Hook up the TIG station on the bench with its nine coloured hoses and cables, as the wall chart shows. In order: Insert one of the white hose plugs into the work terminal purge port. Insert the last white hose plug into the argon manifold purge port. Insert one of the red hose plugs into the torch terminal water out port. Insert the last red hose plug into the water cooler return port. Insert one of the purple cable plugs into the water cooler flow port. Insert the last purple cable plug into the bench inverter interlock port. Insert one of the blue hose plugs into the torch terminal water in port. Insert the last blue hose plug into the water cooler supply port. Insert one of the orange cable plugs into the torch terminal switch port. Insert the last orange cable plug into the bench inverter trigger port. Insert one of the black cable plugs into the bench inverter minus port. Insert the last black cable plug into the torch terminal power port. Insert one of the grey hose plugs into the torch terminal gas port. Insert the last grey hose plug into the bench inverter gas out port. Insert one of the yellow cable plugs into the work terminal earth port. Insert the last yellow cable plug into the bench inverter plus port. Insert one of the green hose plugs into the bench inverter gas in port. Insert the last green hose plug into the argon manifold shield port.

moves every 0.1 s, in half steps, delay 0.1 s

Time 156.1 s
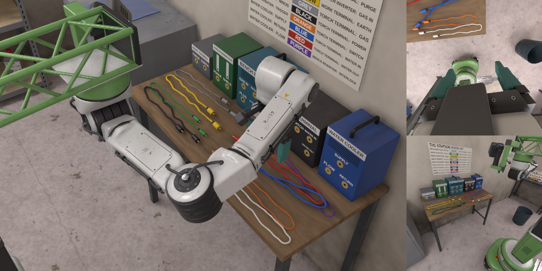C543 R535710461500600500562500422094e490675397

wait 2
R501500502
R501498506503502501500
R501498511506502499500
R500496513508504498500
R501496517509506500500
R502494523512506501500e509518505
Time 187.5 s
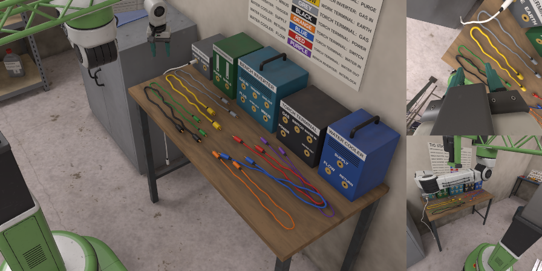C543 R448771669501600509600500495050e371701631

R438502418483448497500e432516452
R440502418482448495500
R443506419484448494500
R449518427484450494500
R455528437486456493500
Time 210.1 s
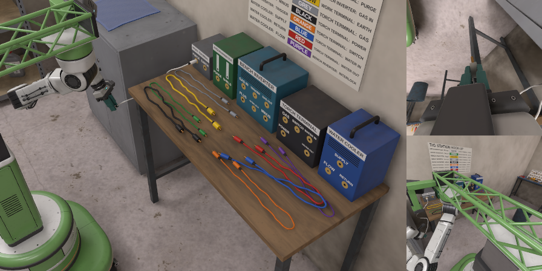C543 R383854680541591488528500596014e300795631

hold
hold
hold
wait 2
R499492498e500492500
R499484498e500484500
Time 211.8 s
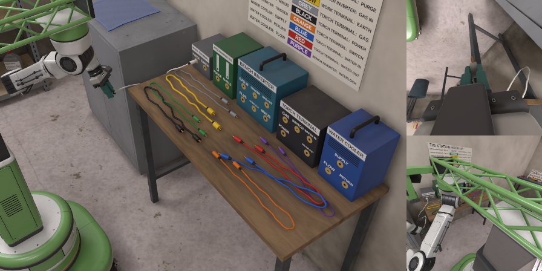C543 R383834680541591488528500596014e300774631

R500460500e500458500
R500458500e500458500
R500458500e500458500
R500456500e500458500
R500458500e500460500
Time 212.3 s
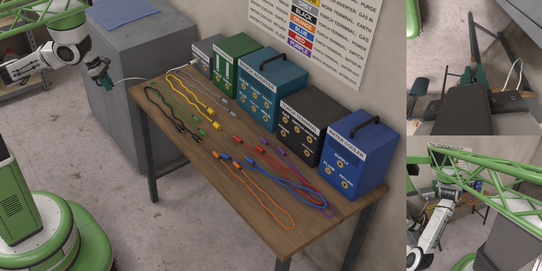C543 R383823680541591488528500596014e300763631

R500460500e500462500
R500462500e500462500
R500460500e500460500
R500458500e500460500
R500460500e500460500
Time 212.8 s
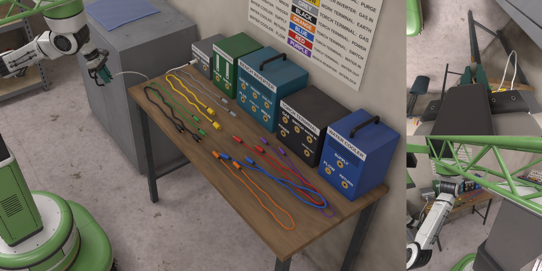C543 R383812680541591488528500596014e299753631

R500462500e502462499
R499458498e500460500
R499460498e500462500
R500462500e500462500
R500462500e502462499
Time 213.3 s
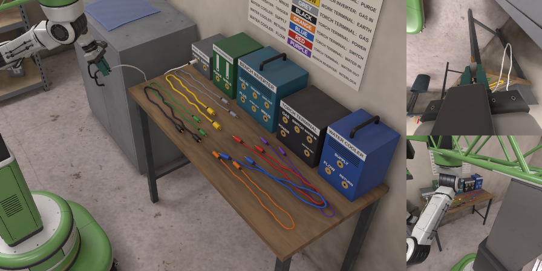C543 R383801680541591488528500596014e299742631

R500466500e502462499
R500474500e504466498
R500482500e502478499
Re502492499
hold
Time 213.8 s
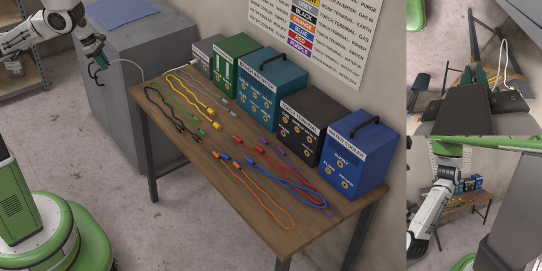C543 R383794680541591488528500596014e300733630

hold
R503496501501504502500
R509490505503512505500
R518480509503524507500
R525472517505534511500
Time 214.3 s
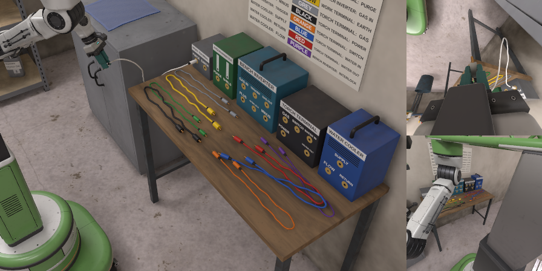C543 R384793681538591487532500595014e300732633

R530466522509542516500
R532462522509546516500
R532462522511546515500
R533466524513546514500
R535470523514548511500e543454579
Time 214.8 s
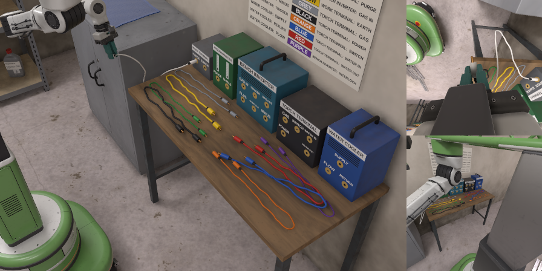C543 R392784687519597483568500574014e307723656

R536474521514548511500
R536476521514546511500
R537480518515546509500
R539482517516546506500
R541486516517548503500
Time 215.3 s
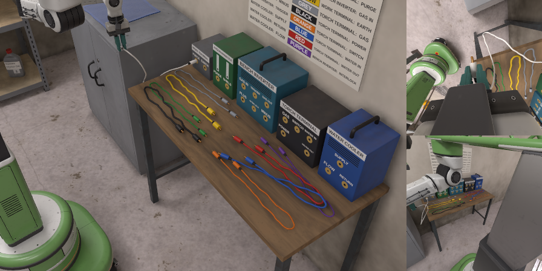C543 R402778692503600492593500538014e320713674

R541488516517548503500
R542492514517546503500e540474534
R543492511516546501500e538474531
R543496511515548500500e533480524
R544498510516548497500e531488519
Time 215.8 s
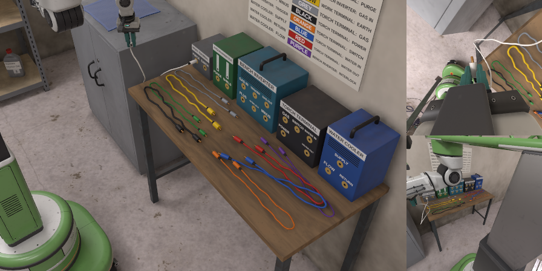C543 R413775696500600506600500495014e331706684

R544500510516548497500e527492516
R545502508515548495500e526492514
R547506507515548493500e523494511
R548506504514546491500e519498509
R548506504514546491500
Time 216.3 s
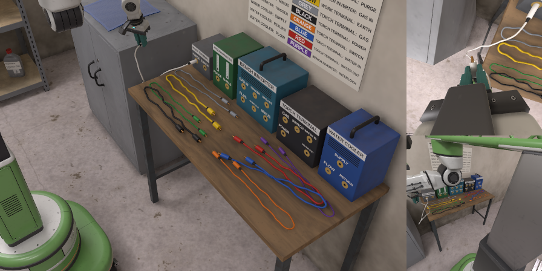C543 R426776699510598518588500452014e338704688

R547506502513548490500
R547506502510546489500
R545506501508544490500
R536506501507534492500
R524504500506524493500e505498502
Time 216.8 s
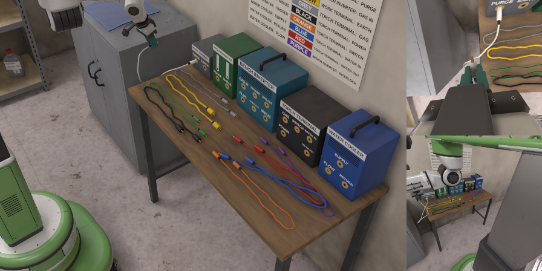C543 R438778699526594520561500421014e341705689

hold
R503498501
R500500500500500500500
hold
hold
hold
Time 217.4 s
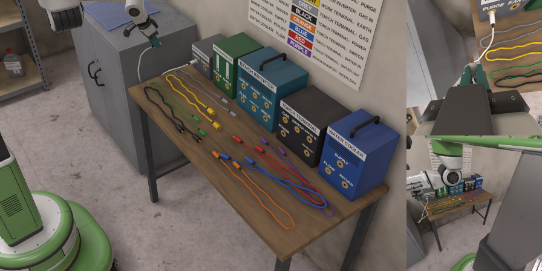C543 R440779699530593520555500416014e342705690

B500498500
R500498500 B499491500
B498480500
B497469500
B496460500
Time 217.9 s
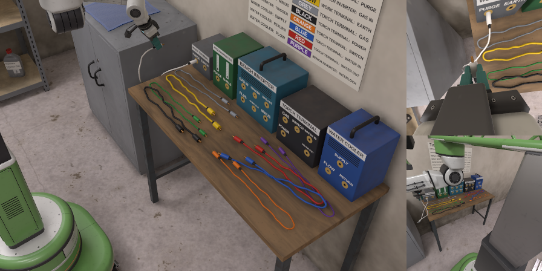C543 R443779696530593520555500416014e345705686

B495453500
B495448500
B495445500
B495443500
B495444500
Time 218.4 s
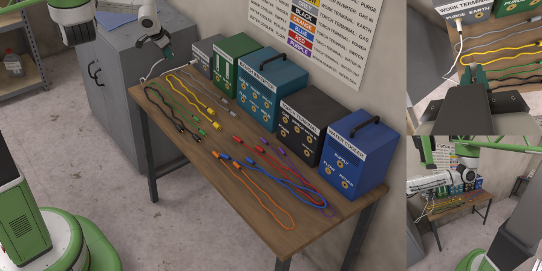C543 R458779673530593520555500416014e359705663

B495447500
B495453500
B496461500
B497469500
B498479500
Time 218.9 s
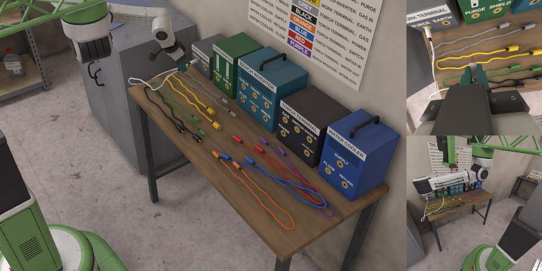C543 R473778650530593520555500416014e375705640

B499490500
hold
hold
hold
hold
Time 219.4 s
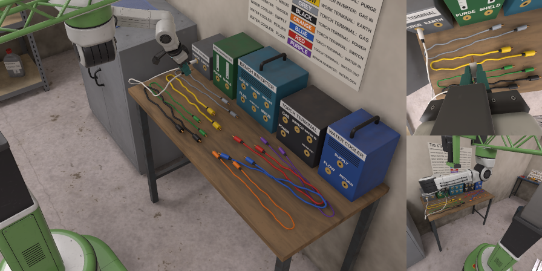C543 R476778646530593520555500416014e378705636

R503532503
R510566508
R524594518
R540602530e553558500
R558584544e571544507
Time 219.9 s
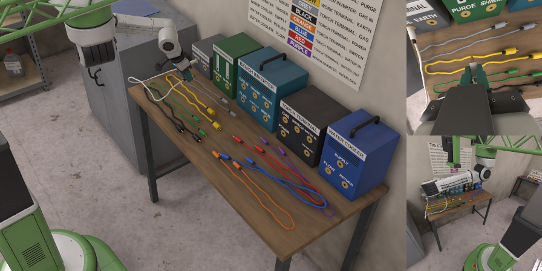C543 R478790648530593520555500416014e381713635

R571550553500498500500e581530509
R566524547e572518508
R549512535e554508506
R526504519
hold
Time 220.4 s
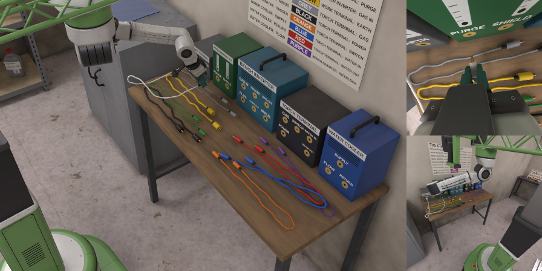C543 R493804659529594519555500417014e399720637

R501498502
hold
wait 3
R501498497
hold
hold
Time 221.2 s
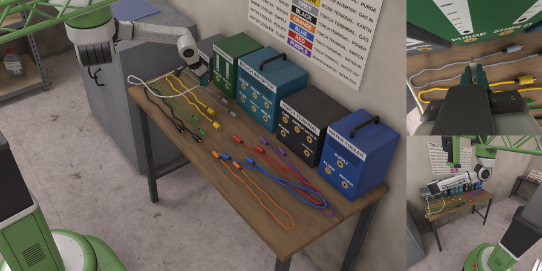C543 R495804660530593520555500417014e401720637

hold
R513500505
R527498512501502497500
R533498514
R528500518
R522500514
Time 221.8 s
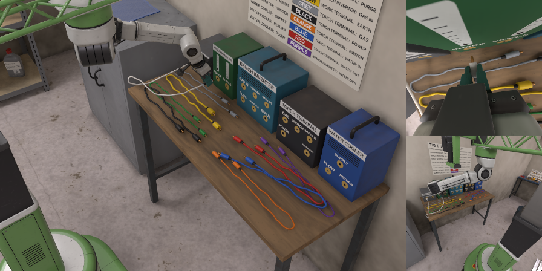C543 R499804662531593520555500416014e404721637

R516500510
R515498509
R516498510
R522500514
R519502513
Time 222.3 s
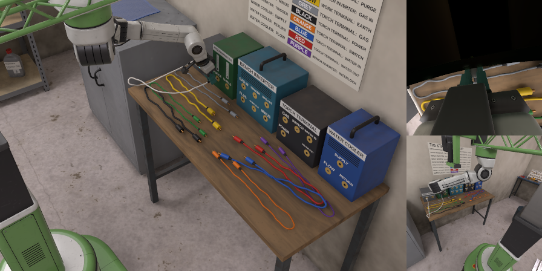C543 R503804664530593520555500416014e409721637

R516502510
hold
hold
hold
R503500501
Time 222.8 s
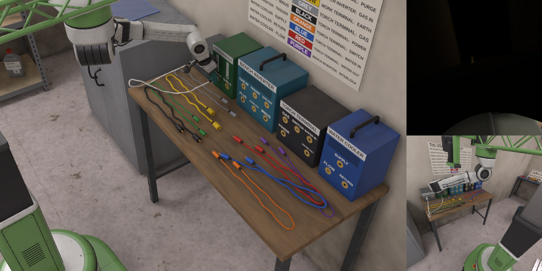C543 R505804666530593519555500416014e411721637

R497500497
hold
hold
R498500496500500500515
R498500496498500501509e502492504
Re502492504
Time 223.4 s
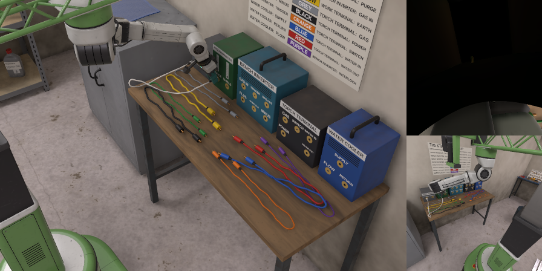C543 R505804666531593520555500416014e410722637

hold
hold
hold
R497494499
R485472491502498499500
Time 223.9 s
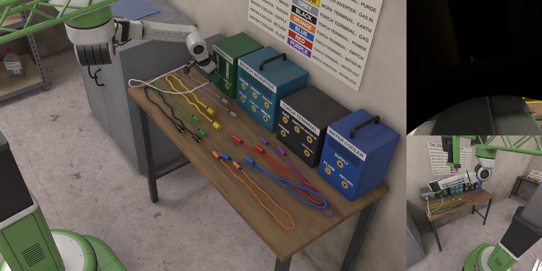C543 R505804665531593519555499416023e411721637

R475446483502494499500
R468420479500476500500
R473406479498458501500e474448514
R476404482501448502500e491446515
R482408484501444502500e504452514
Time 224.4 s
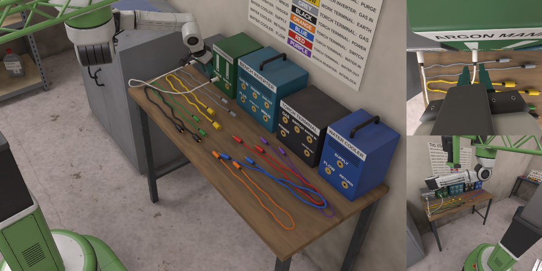C543 R498786661526593526571500430023e403713640

R484414481498442501500e514458511
R488420475498444501500
R496434462498444501500
R503454450500442500500
R511486442501442502500e566502500
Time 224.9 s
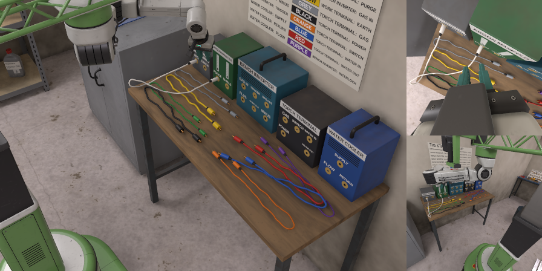C543 R495766654510593535597499474023e406703643

R514518440499444503500e570522494
R511548453498444501500e565538488
R505568469500444500500
R501582482500444500500
R499588489500444500500
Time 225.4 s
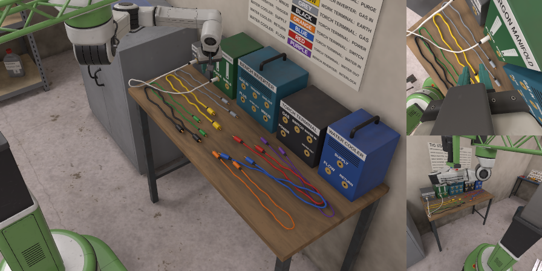C543 R498776642491593535597500526023e422710641

R498590492500446500500
R496584491500450500500e528552474
R497566493500460500500
R498546496500472500500
R501524497500486500500
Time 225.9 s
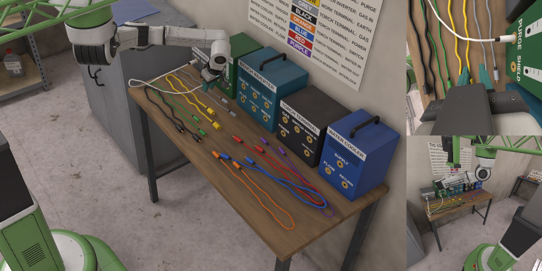C543 R497797640476593528576500565023e430725634

hold
R500498500
hold
hold
B500498500
B498493500
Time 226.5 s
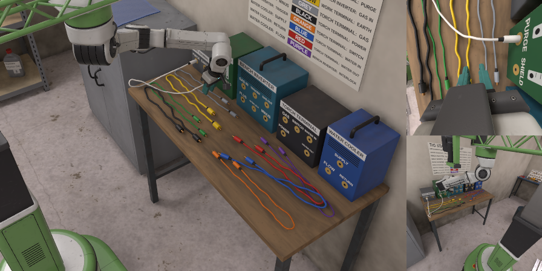C543 R497799640475593527574500567023e431727632

B496486500
B494478500
B492471500
B491465499
B489460499
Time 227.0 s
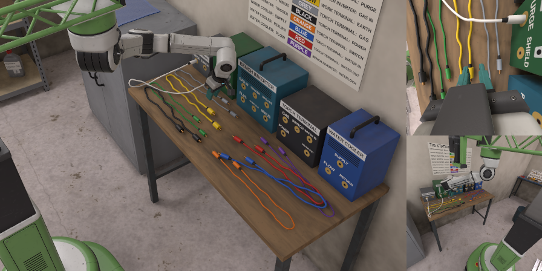C543 R501799630475593527574500567023e435727623

B487455500
B486450500
B486447499
B486446499
B485445499
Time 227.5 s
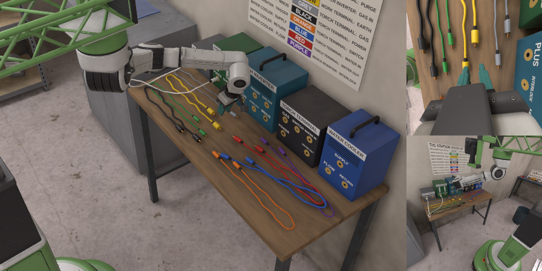C543 R512799605476593527574500567023e446727598

B485445499
B485447500
B486450500
B487454499
B488458499
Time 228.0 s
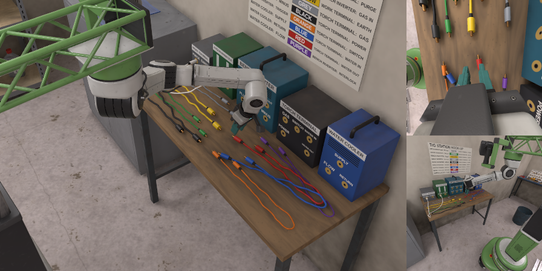C543 R525798577476593527574500567023e458727570

B490463500
B492469500
B494476499
B496484499
B498492500
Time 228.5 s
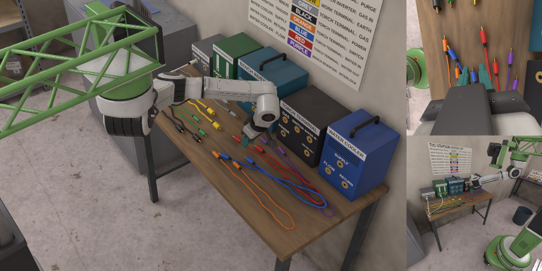C543 R534798557476593527574500567023e467727551

hold
hold
hold
R515488513502500499500
R530476528503500497500
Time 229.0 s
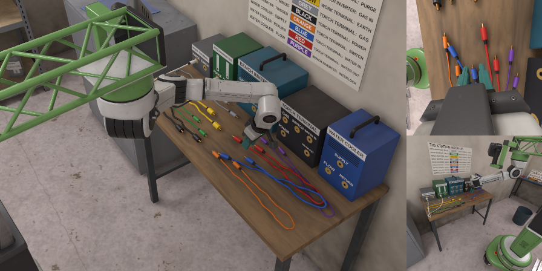C543 R534799556476593527574500567023e467727549

R544468537502498495500
R547466540504498494500
R542470534
R529478524503500497500e523478503
R515488513
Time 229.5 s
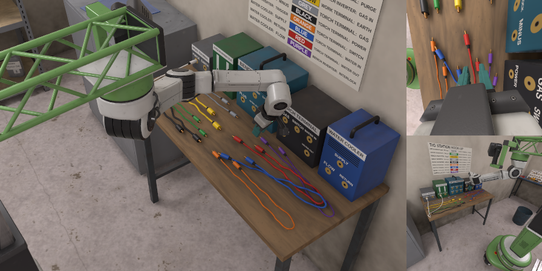C543 R545791566479593529574496568023e475722550

hold
hold
hold
R501526497499502503503
R505552496497502503500
R508574494497502503500
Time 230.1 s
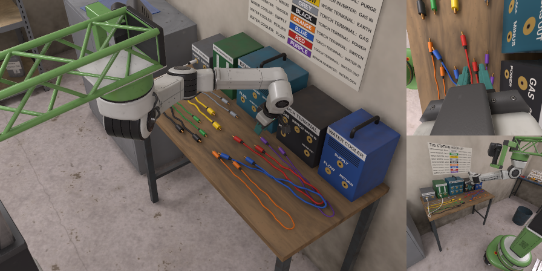C543 R546792567479593529574495567023e477721549

R508580494497502503500
R506570493497502503503
R505552496499502503496e520514482
R503534501
R504524505500500500500
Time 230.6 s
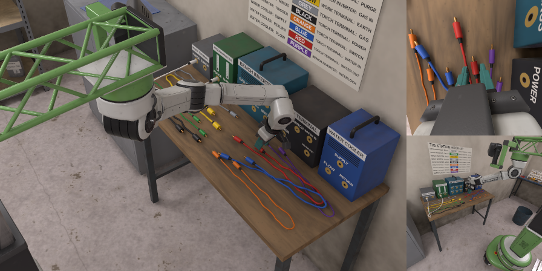C543 R548809566476593527575500566027e483729543

R504520505
R505516502
R503508503
hold
R500500500
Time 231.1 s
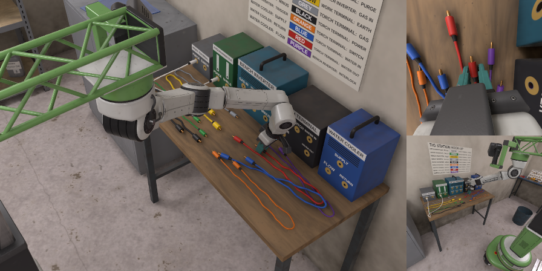C543 R549815566476593527575500566022e486730541

R499500498500500500477
hold
hold
hold
hold
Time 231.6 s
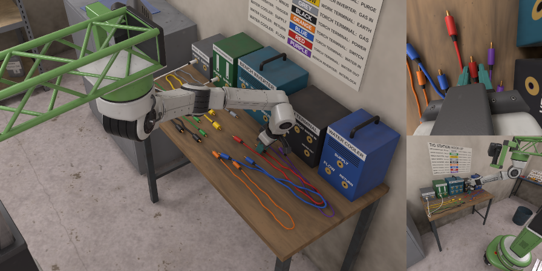C543 R549815566476593527575500566022e486730541

hold
hold
hold
R505468496500508500500
R508440490500518500500
R513430476500534500500
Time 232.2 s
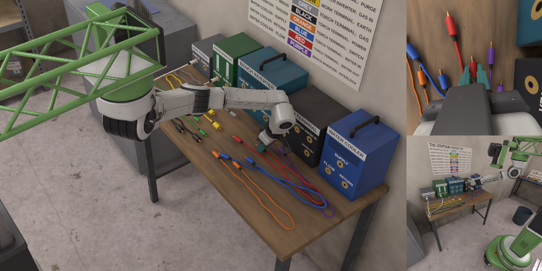C543 R549815566476593527575500566016e486729541

R514440463500548500500e475470527
R503456450500554500500e468476526
R489472439500556500500e462486522
R479486430500556500500e458494519
R475494428498556501500e459494517
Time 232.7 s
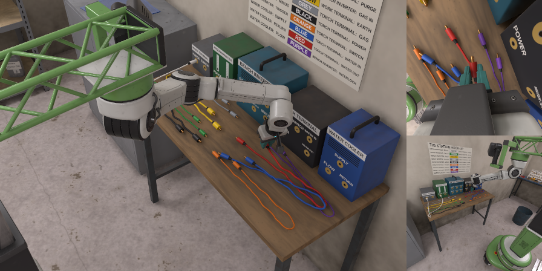C543 R551799555491593536596499528016e477723548

R480500432498556501500e468494512
R489500439500556500500e478490510
R506502451500556500500e493488508
R523504463498556501500e504488505
R543506478498556501500e516486501
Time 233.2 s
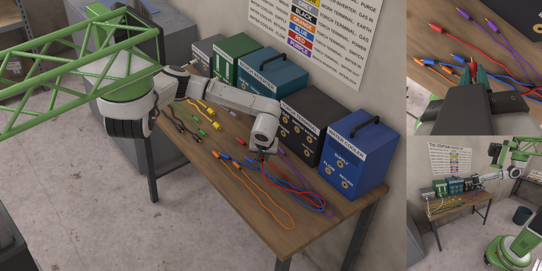C543 R547799539509593536597500476016e470721552

R559506490500556500500e525486497
R573510501500556500500e531488495
R582510511499554498500e538490491
R589510516499550498500e547490487
R587510521499544498500
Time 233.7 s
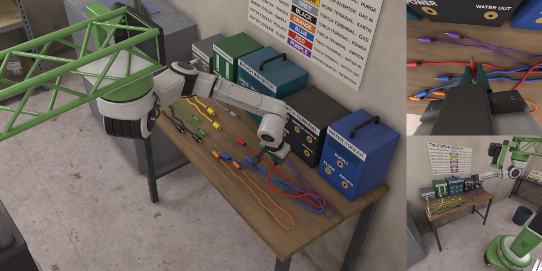C543 R561801536523593528576500435016e477718551

R573510524499528498500
R552506522499514498500
R528502513
hold
R500500500
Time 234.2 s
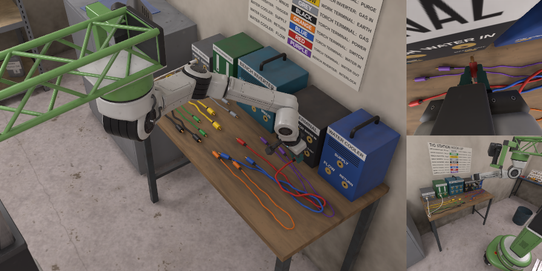C543 R580803542530593520555500416016e487718546

hold
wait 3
R503498503
R510498507
R513500509
R513500509
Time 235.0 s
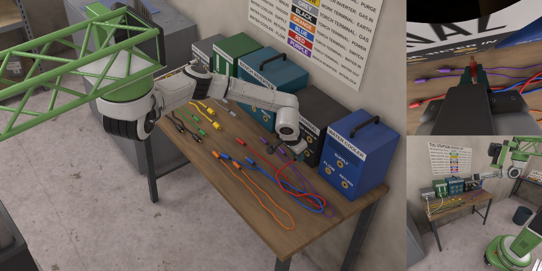C543 R581803543531593520555500416016e487718546

R515500509
R516498510
R517500512
R517500512
R516500510
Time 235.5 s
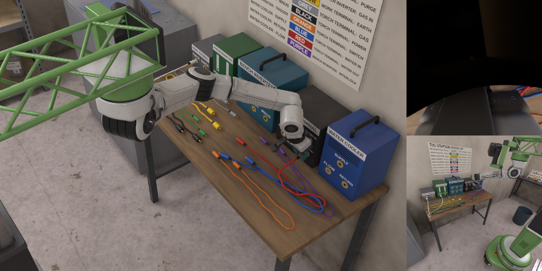C543 R584804545530593519555500417016e490719544

hold
hold
hold
R503500501e499492503
R497500499
